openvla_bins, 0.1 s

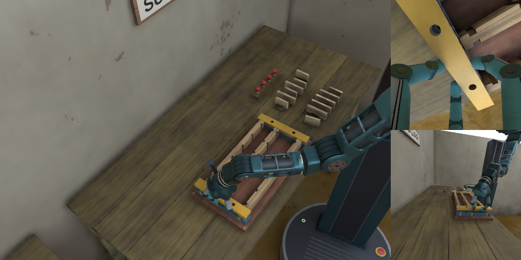R 98 250 1327, 10 61 79, 98 6 -17, 38, tips 0 -25 150, 28 16 153, -21 12 150. Base. Camera 1260, -7 -64 -77

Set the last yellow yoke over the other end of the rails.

128 129 129 128 128 128 41 128 128 128 128 128 128 128 128 128 128 128 128
